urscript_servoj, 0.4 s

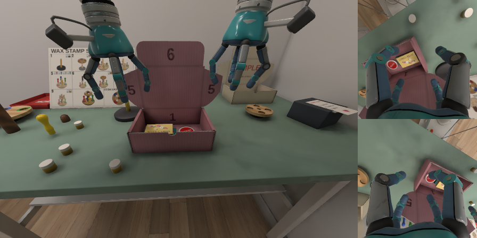R joints 75 45 -56 100 88 -99 -1, 458 -152 1039, 0 6 -100, 35 94 5, 64, tips 0 -39 123, 39 0 123, 0 39 123, -39 0 123. L joints 80 41 -65 95 89 -92 -2, 465 116 1018, -1 -6 -100, -33 94 -5, 95, tips 0 54 123, 54 0 123, 0 -54 123, -54 0 123. Torso joints 487. Base. Head -3 30. Camera 167 -5 1106, 86 -5 -50, -5 -100 0
servoj([1.3072, 0.7857, -0.9800, 1.7441, 1.5309, -1.7266, -0.0253]) # right
rq_move(125) # right
set_thumb([0.000, -0.039, 0.123]) # right
set_index([0.039, 0.000, 0.123]) # right
set_middle([0.000, 0.039, 0.123]) # right
set_ring([-0.039, 0.000, 0.123]) # right
servoj([1.3897, 0.7094, -1.1317, 1.6560, 1.5527, -1.6123, -0.0278]) # left
rq_move(63) # left
set_thumb([0.000, 0.054, 0.123]) # left
set_index([0.054, 0.000, 0.123]) # left
set_middle([0.000, -0.054, 0.123]) # left
set_ring([-0.054, 0.000, 0.123]) # left
set_torso([0.487])
set_base([0.000, 0.000, 0.0000])
set_head([-0.0535, 0.5240])

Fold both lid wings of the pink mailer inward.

servoj([1.3211, 0.7837, -0.9730, 1.7226, 1.5412, -1.7342, -0.0956]) # right
rq_move(147) # right
set_thumb([0.000, -0.031, 0.123]) # right
set_index([0.031, 0.000, 0.123]) # right
set_middle([0.000, 0.031, 0.123]) # right
set_ring([-0.031, 0.000, 0.123]) # right
servoj([1.4004, 0.7200, -1.1184, 1.6389, 1.5731, -1.6278, -0.0985]) # left
rq_move(87) # left
set_thumb([0.000, 0.046, 0.123]) # left
set_index([0.045, 0.000, 0.123]) # left
set_middle([0.000, -0.046, 0.123]) # left
set_ring([-0.047, 0.000, 0.123]) # left
set_base([0.000, 0.000, 0.0004])
